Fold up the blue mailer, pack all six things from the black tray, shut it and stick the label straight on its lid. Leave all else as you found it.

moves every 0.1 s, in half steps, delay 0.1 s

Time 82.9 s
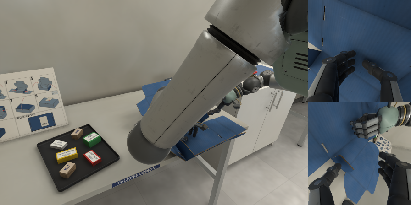C527 R575614454412548491456414476093t500444645i523555647m500555647r477555647e680566402 L543637424523593530442538428015t500515641i523482646m500482646r477482646e500566332

R593508471493542487500e570492381
R592510458491548486500
R586514456490552484500
R573524449487550485500
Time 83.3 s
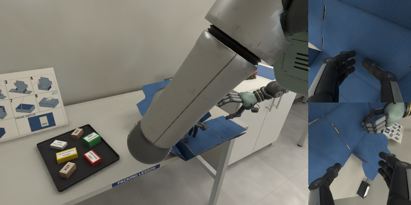C527 R595616447419557517442418499094t500443645i523555647m500555647r477555647e694563374 L543637424523593530442538428015t500515641i523482646m500482646r477482646e500566332

R563534439483550486500
R556540435480550486500 Lt500535507
R541538433482546487500
R503526441487534490500
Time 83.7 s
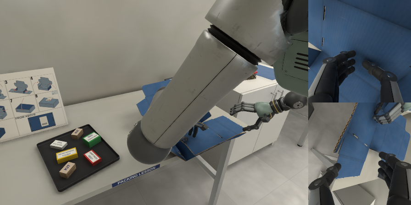C527 R608624433436568535440427531094t500443645i523555647m500555647r477555647e692557345 L543637424523593530442538428015t500515641i523482646m500482646r477482646e500566332

R464512454493518493500e444500428
R445494479497504497500
R436482505499490499500
R442476533500478500500
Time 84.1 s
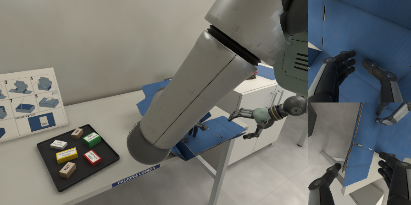C527 R598624428439571536439429536094t500443645i523555647m500555647r477555647e684560339 L543637424524592530442538428015t500515641i523482646m500482646r477482646e500566332

R449476546500470500500
R444480540500466500500
R435486523499464501500
R431486499499462501500 Lt500534507
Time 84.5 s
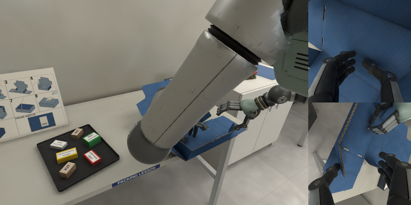C527 R586620435432571520432429520095t500442645i523555647m500555647r477555647e684568363 L543637424523593530442538428015t500515641i523482646m500482646r477482646e500566332

R435486475500464500500
R440492458500466500500
R449502447500472500500
R461512442500482500500t500502501
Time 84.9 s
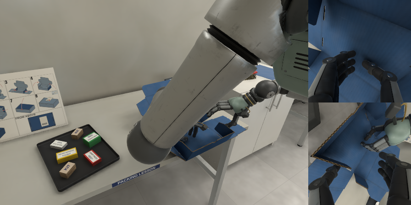C527 R575618428429571505429429504095t500442645i523555647m500555647r477555647e681570373 L543637424523593530442538428015t500515641i523482646m500482646r477482646e500566332

R473516448497492500500e484506473
R486510472
R503500506500500500500
R527488547t500501500
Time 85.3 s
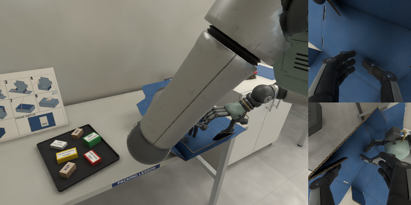C527 R571620420429571501429429501094t500444646i523555647m500555647r477555647e678572371 L543637424523593530442538428015t500515641i523482646m500482646r477482646e500566332

R548484573
R568492576t500500499
R577502570493498501500t500496499i500503500m500503500r500503500
R573502569473496507500t500493500i500506500m500506500r500506500
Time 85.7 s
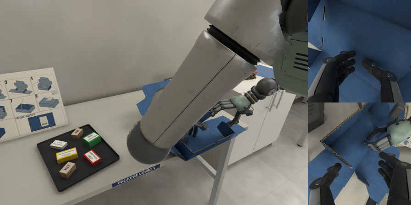C527 R582618434429571500429429501093t500444645i523555647m500555647r477555647e683569380 L543637424523593530442538428015t500515641i523482646m500482646r477482646e500566332

R564498572452494512500t500490500i500509500m500509500r500509500e525460626 Lt500533507
R553496572443494512500t500491501i500511500m500511500r500511500e518444650
R539498566443498506500t500489500i500511500m500512500r500511500e499442640
R517498548443508495500t500491500i500507500m500507500r500507500e484450613 Lt500533508
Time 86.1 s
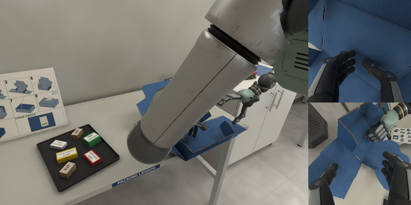C527 R597618450424559471435430528118t500433646i523568647m500568647r477568647e688558411 L543637424523593529442538428015t500515641i523482646m500482646r477482646e499566332

R497498528442516482500t500494500i500506500m500506500r500506500e475460591
R486500517442518476500t500495500e465466575
R482502518443520478500m500502500e455468571
R479504519443520478500e447468568
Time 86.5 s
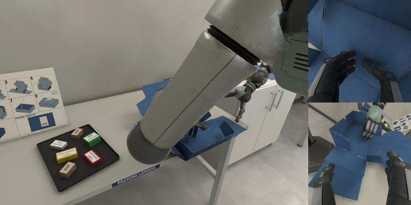C527 R596617455427555458433456559126t500426645i523574647m500574647r477574647e684552426 L543637424523593530442538428015t500514642i523482646m500482646r477482646e499567332

R476504516445518476500e432472565
R475504517442518476500e417470564
R476504516446516478500e407468557
R482502513459514482500e415472546 Lt500534507
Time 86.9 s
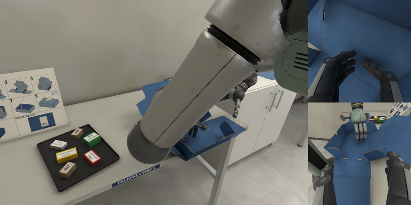C527 R591618459429546446439498579126t500424645i523574647m500574647r477574647e669545440 L543637424523593529442538428015t500514642i523482646m500482646r477482646e499566332

R484502507469510486500e424476532
R487504504472510486500e421478526
R487504510472510486500e424478520 Lt500535507
R485502513469512486500e446484512
